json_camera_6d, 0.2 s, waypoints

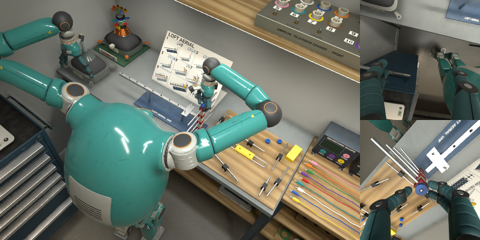R 111 -70 1302, -7 62 78, -25 -77 59, 31, tips 0 -25 145, 12 24 146, -12 24 147. L -453 -224 1228, -6 62 78, 89 39 -24, 126, tips 0 75 145, 12 -74 147, -12 -74 147. Base. Camera 1186, 6 -62 -78
{"right": {"position": [0.111, -0.070, 1.302], "rotation": [-0.966, 0.159, -0.206, -0.252, -0.770, 0.587], "gripper": 0.031, "thumb": [0.000, -0.025, 0.145], "index": [0.012, 0.024, 0.146], "middle": [-0.012, 0.024, 0.147]}, "left": {"position": [-0.453, -0.224, 1.228], "rotation": [0.457, -0.682, 0.571, 0.887, 0.393, -0.241], "gripper": 0.126, "thumb": [0.000, 0.075, 0.145], "index": [0.012, -0.074, 0.147], "middle": [-0.012, -0.074, 0.147]}, "base": [0.000, 0.000, 0.000]}

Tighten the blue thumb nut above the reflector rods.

{"right": {"position": [0.111, -0.070, 1.303], "rotation": [-0.739, 0.497, -0.455, -0.671, -0.606, 0.427], "gripper": 0.031, "thumb": [0.000, -0.024, 0.145], "index": [0.012, 0.024, 0.146], "middle": [-0.012, 0.024, 0.147]}, "left": {"position": [-0.453, -0.224, 1.229], "rotation": [0.457, -0.681, 0.572, 0.887, 0.393, -0.241], "gripper": 0.126, "thumb": [0.000, 0.075, 0.145], "index": [0.012, -0.074, 0.147], "middle": [-0.012, -0.074, 0.147]}, "base": [-0.001, 0.000, 0.000]}
